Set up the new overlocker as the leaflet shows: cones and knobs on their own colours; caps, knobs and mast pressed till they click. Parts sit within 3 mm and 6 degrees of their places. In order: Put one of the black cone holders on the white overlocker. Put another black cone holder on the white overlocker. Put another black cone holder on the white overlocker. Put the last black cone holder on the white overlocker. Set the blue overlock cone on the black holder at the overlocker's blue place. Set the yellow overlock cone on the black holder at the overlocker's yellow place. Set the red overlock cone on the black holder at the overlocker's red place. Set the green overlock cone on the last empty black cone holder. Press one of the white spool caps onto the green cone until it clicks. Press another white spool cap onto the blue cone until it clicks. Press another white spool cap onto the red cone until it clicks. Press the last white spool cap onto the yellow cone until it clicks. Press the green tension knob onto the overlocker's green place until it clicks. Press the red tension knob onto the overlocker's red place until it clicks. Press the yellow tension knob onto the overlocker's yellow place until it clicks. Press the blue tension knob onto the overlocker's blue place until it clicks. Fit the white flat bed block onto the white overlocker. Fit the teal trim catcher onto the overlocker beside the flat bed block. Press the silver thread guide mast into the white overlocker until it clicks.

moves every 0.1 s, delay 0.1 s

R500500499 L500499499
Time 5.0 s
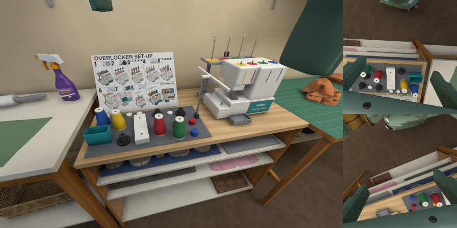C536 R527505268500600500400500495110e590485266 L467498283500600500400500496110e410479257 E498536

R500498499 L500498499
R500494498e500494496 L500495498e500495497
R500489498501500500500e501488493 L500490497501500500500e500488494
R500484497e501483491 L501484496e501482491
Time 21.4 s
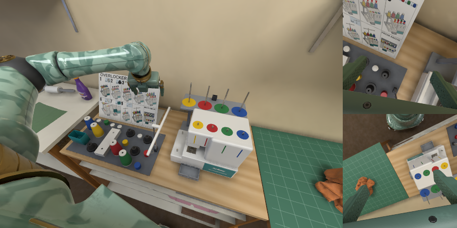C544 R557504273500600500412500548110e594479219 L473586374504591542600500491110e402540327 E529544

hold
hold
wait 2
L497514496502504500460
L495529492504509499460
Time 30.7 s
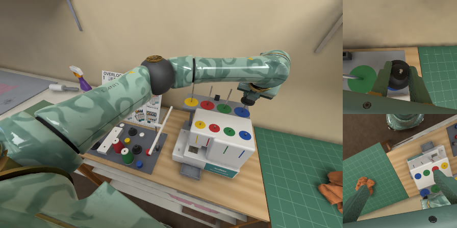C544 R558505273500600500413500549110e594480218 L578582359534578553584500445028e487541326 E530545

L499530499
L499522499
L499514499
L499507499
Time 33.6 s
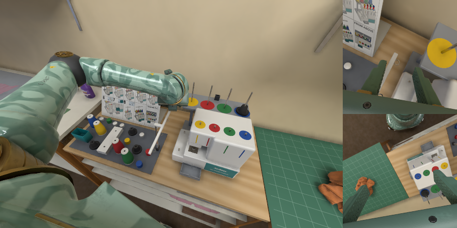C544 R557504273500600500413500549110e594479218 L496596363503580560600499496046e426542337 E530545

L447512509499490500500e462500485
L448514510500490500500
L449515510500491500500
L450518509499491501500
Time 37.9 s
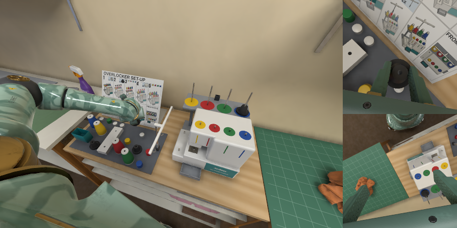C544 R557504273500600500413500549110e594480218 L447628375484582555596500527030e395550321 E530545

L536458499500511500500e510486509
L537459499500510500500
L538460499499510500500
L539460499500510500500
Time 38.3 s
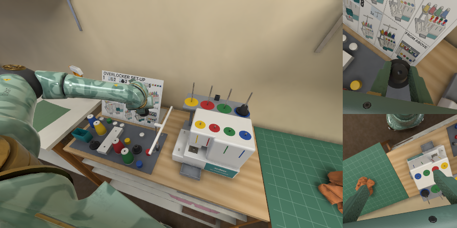C544 R557504273500600500413500549110e594480218 L463609374494582557599500511030e399545325 E530545

L539461499500510500500
L539461499500511500500
L539461499500511500500
L539461498500511500500
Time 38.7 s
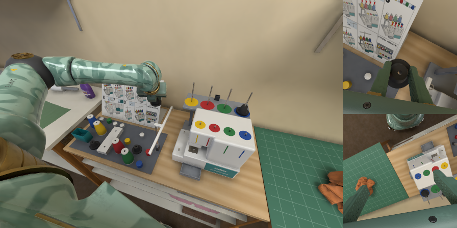C544 R557504273500600500413500549110e594480218 L480592373503582557600500495030e408539330 E530545

L540461498500511500500
L541462498500511499500
L542464499500510499500
L544467499500510500500e534483507
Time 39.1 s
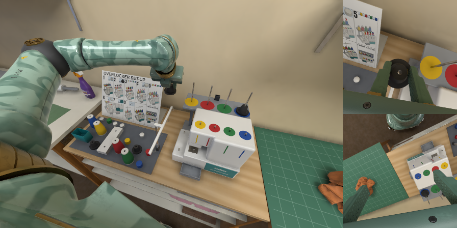C544 R557504273500600500413500549110e594480218 L498575373512582556598500478030e419533334 E530545

L547471498500511500500e536482505
L550476498501510499500e539487504
L550482498501510499500
L547490498500509499500
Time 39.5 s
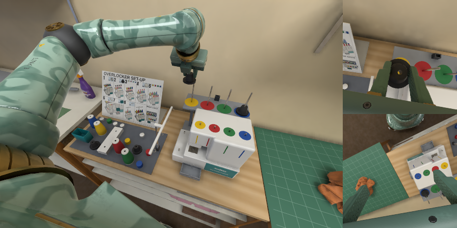C544 R558505273500600500413500549110e595480218 L519562372520582553593500464030e436526337 E530545

L540497499500508499500
L532504499501508499500
L523510499501508499500
L514516499501507499500
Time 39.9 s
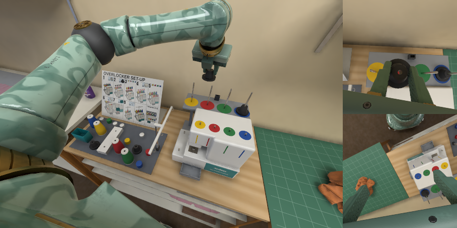C544 R557504273500600500413500549110e594479218 L537560371527582550587500451030e450526337 E530545

L507514499501505500500
L502507499500502500500
hold
hold
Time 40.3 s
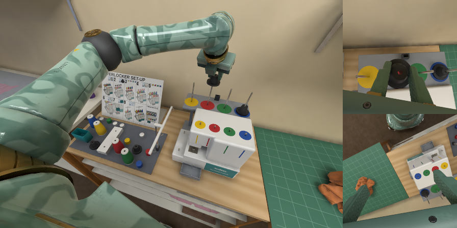C544 R557504273500600500413500549110e594480218 L541565371531582548584500445030e452530337 E530545

hold
hold
hold
L499500500
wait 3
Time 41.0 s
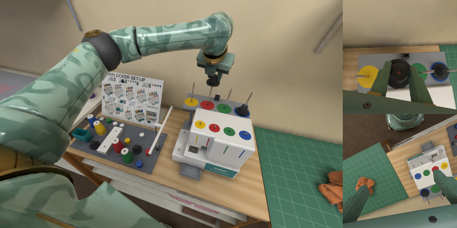C544 R557504273500600500413500549110e594480218 L541565371531582548584500445030e452530338 E530545

L500504499
L500509499
L499510499
L499508499
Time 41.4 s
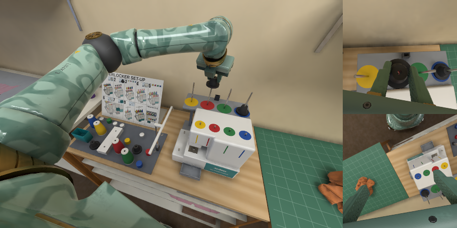C544 R557504273500600500413500549110e594480218 L541568371531582548584500445030e452531338 E530545

L500504499
hold
hold
hold
L500514500
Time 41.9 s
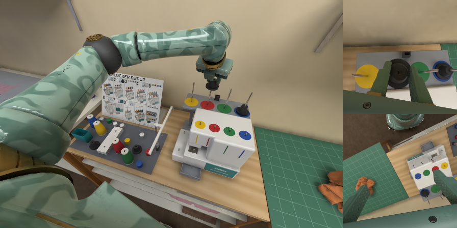C544 R557504273500600500413500549110e594480218 L541570371531582548584500445030e452532338 E530545

L500529500
L499536500
L499537499
L500534499
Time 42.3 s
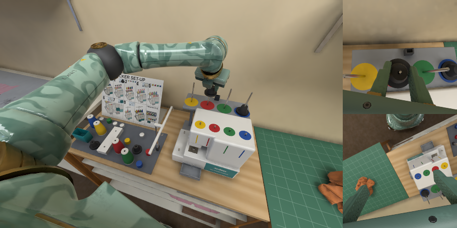C544 R557504273500600500413500549110e594480218 L541580371531582548584500445030e451538338 E530545

L500529499
L499522499
L499515499
L499507499
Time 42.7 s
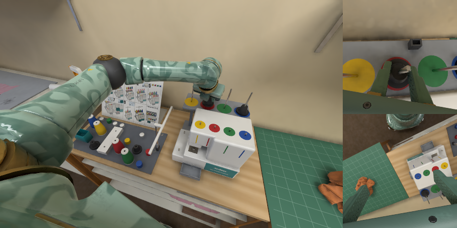C544 R557504273500600500413500549110e594480218 L541593371531582548584500445030e451545338 E530545

hold
hold
L500500499500500500516
hold
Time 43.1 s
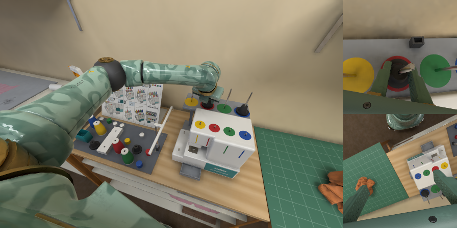C544 R557504273500600500413500549110e594480218 L541595371531582548584500445030e451546338 E530545

hold
hold
L497492498500499500500
L492479494500496500500
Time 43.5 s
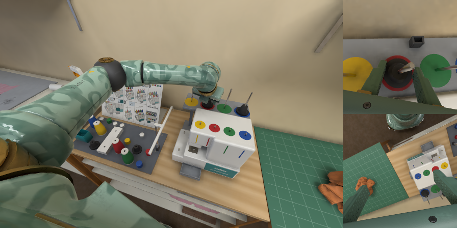C544 R557504273500600500413500549110e594480218 L541595371531582548584500446046e451546338 E530545

L479474491500492500500
L462480490500487500500
L450490490500485500500e467485500
L445498491499486501500
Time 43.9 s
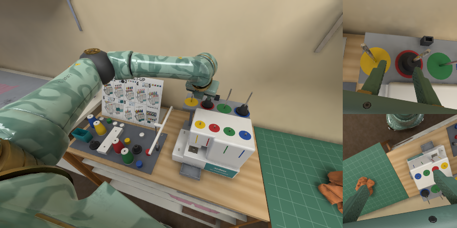C544 R558504273500600500413500549110e594480218 L529586367525581553591500458046e445541339 E530545

L444505492499488501500
L445510492499488501500
L445512493500488501500
L445514494500488501500
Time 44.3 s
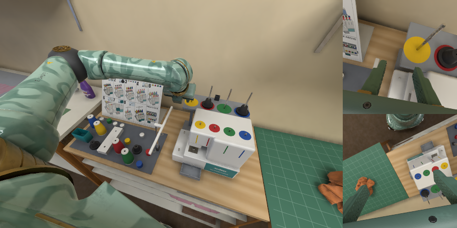C544 R558505273500600500413500549110e595480218 L505589363515582556597499475046e427539337 E530545

L446516494499488500500
L446517494499488501500
L446518494500489501500
L446519494500488501500
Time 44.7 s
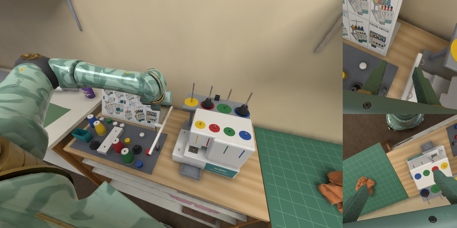C544 R558505273500600500413500549110e595480218 L482596361505582557600500492046e409541331 E530545

L447518494500488501500
L447518494500488500500
L447518494499488500500
L447517494500488500500
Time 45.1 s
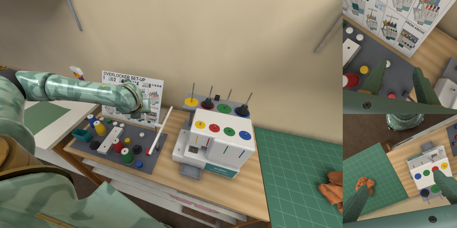C544 R558505273500600500413500549110e595480218 L458604359495582557599499510046e393544320 E530545

L448517494500488501500
L448517494500488501500
L448518494500489500500
L448518494500489500500
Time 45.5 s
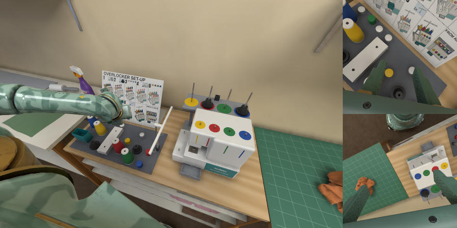C544 R558505273500600500413500549110e595480218 L435612357484582555596500528046e380544306 E530545

L448518493500489500500e483496471
L449519493500489501500e485497473
L450521494500489500500e489498477
L451523494500488500500e492497482
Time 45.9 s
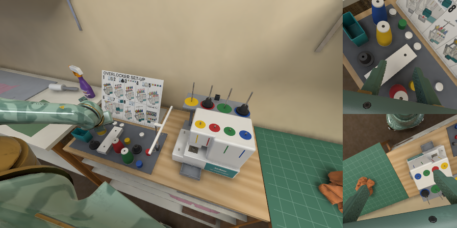C544 R557504273500600500413500549110e594479218 L412620354475582552590500544046e372541293 E530545

L453526494500488500500
L456531494500487500500
L465532495500488501500
L479530496500490501500
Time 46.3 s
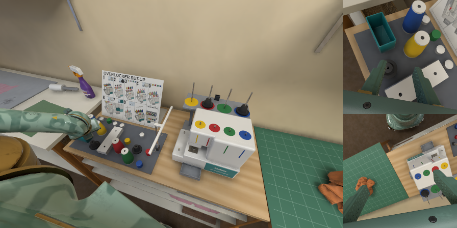C544 R557504273500600500413500549110e594479218 L392633352466582546580500560046e370540289 E530545

L491521497500493500500
L497509499
hold
hold
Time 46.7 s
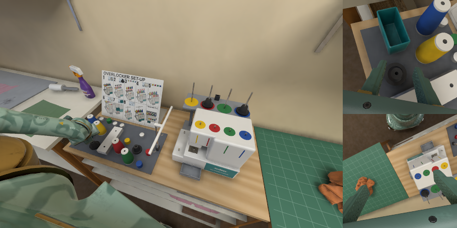C544 R557504273500600500413500549110e594479218 L388641351462582543575500566046e373542294 E530545

hold
hold
hold
L501499500
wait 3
L500509500500500500504
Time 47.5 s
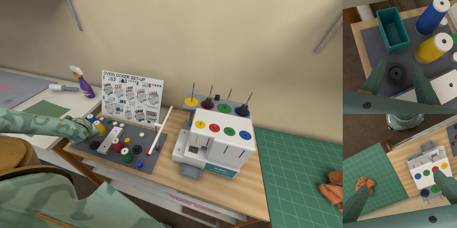C544 R557504273500600500413500549110e594479218 L388641351462582543575500566046e373542294 E530545

L499518500
L500521500
L500520500
L500517499
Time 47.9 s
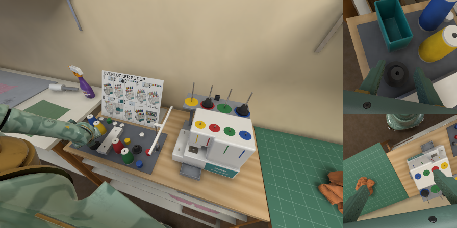C544 R557504273500600500413500549110e594479218 L388648351462582543575500566050e375545299 E530545

L500514499
L500508499
hold
hold
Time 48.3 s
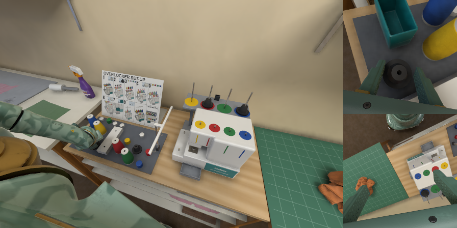C544 R557504273500600500413500549110e594479218 L388653351462582543575500566050e378547303 E530545

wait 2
L500500500500500500460
L500500500500500500460
L500499500500500500462
hold
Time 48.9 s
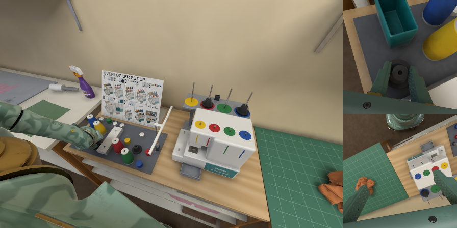C544 R557504273500600500413500549110e594479218 L388653351462582543575500566029e378547303 E530545

L501491500
L502477500
L508467501500501500500
L518463503500503500500
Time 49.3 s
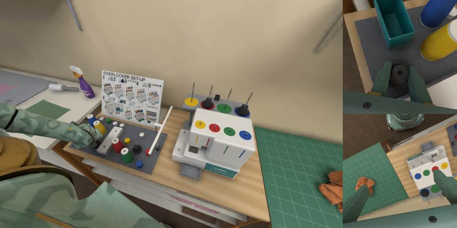C544 R557504273500600500413500549110e594479218 L389649351462582543575500566029e376545300 E530545

L527466506500507500500
L535471509500511500500
L541474510500513500500
L545473510500514500500
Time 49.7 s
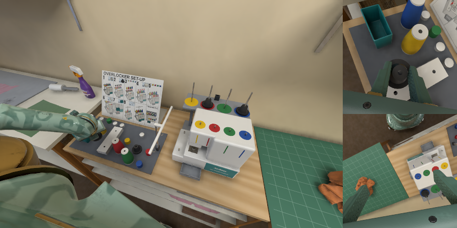C544 R557504273500600500413500549110e594479218 L400634354467582546581500558029e373542295 E530545

L547472510500514500500
L547473510500513500500
L546473510500513500500
L546473510500513500500
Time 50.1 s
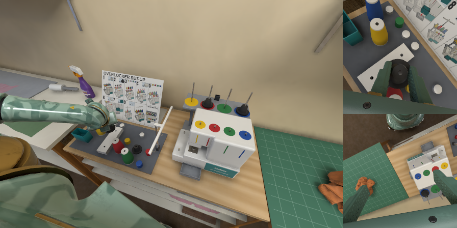C544 R557504273500600500413500549110e594479218 L420622358477582552592500540029e376543300 E530545

L546473510500513500500
L546473510500513500500
L547472510500512499500
L547472509500512499500
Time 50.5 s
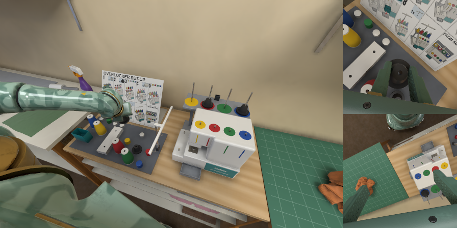C544 R557504273500600500413500549110e594479218 L440610362487582556598501521029e382544308 E530545

L546473509500513500500
L546473509500513500500
L547472509501513499500
L547472509501513499500
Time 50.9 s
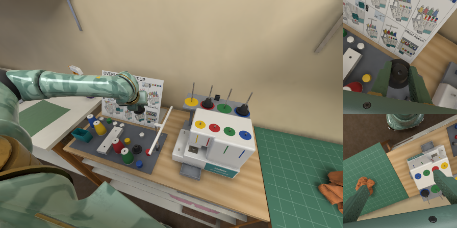C544 R557504273500600500413500549110e594479218 L461598366499582557600500502029e392543319 E530545

L546473509500513500500e529490521
L546473509500513500500
L546472508500513499500
L546472508500513499500
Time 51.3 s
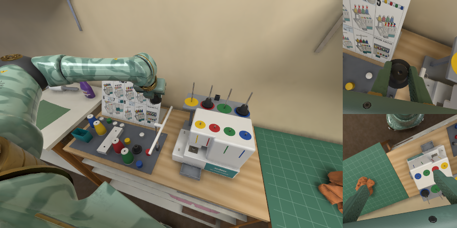C544 R557504273500600500413500549110e594479218 L482586370510582556598500482029e405540328 E530545

L546472508500513500500
L546472508501513500500
L544474507501514499500
L540476507500515499500
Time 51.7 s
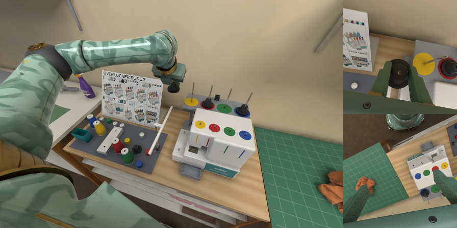C544 R557504273500600500413500549110e594479218 L502573374521582553593500463029e419536335 E530545

L533481505500513499500
L525486504501508499500
L519492504501504499500
L517499503
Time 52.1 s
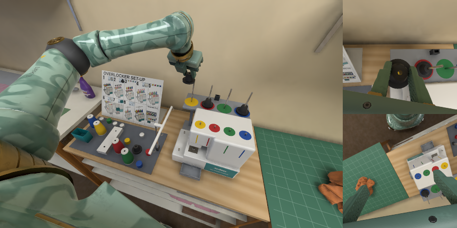C544 R557504273500600500413500549110e594479218 L517565376530582548585500447029e430533337 E530545

L513502502
hold
hold
hold
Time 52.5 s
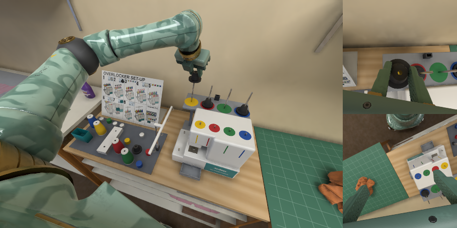C544 R557504273500600500413500549110e594479218 L523565377531582548584500446029e435534338 E530545

hold
hold
hold
L499500499
hold
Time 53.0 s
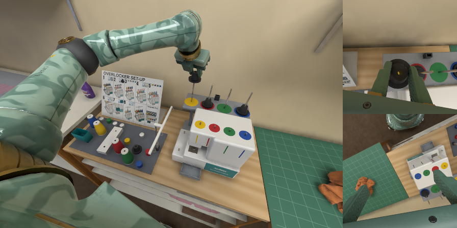C544 R557504273500600500413500549110e594479218 L523565377531582548584499446029e435534338 E530545

hold
hold
L500504499
L499509499
L499511500
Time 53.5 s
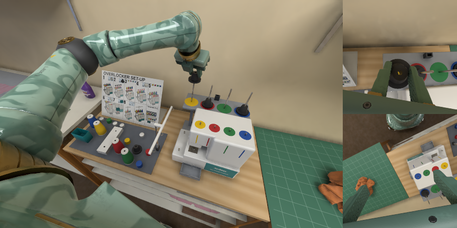C544 R557504273500600500413500549110e594479218 L522566377531582548584499446029e435534338 E530545

L500509500
L500505499
hold
hold
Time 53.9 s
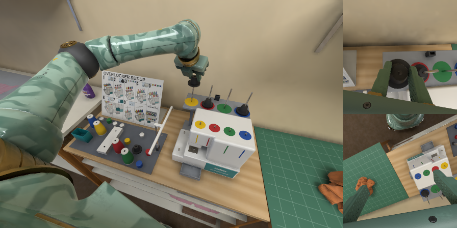C544 R557504273500600500413500549110e594479218 L522570377531582548584499446029e434536338 E530545

L500513499
L500528499
L499536499
L499537499e497515499
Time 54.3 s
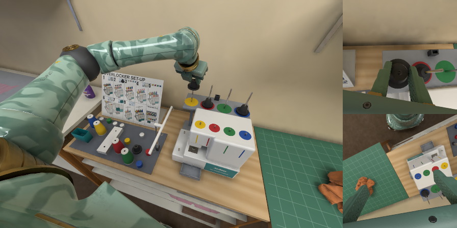C544 R557504273500600500413500549110e594479218 L522576377531582548584500446029e434539338 E530545

L500535499
L499529499
L499522499
L499515499
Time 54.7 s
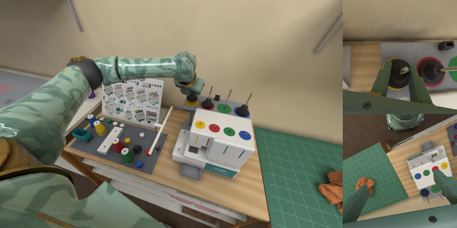C544 R558505273500600500413500549110e595480218 L522592377531582548584500446029e434546338 E530545

L499507499
hold
L500500499
hold
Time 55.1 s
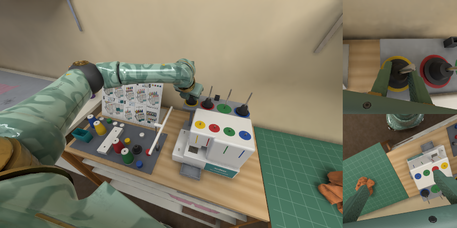C544 R558505273500600500413500549110e595480218 L522596377531582548584500446029e434548338 E530545

L500500499500500500517
hold
hold
hold
L499497499
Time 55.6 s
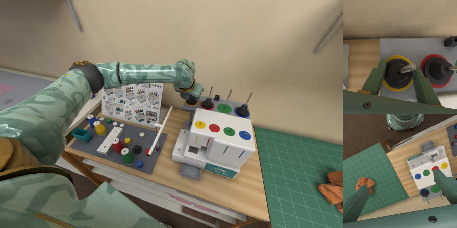C544 R558505273500600500413500549110e595480218 L522596377531582548584500446046e434549338 E530545

L495486495499498500500
L488476490499496501500
L473480484498492502500
L460490479496488502500
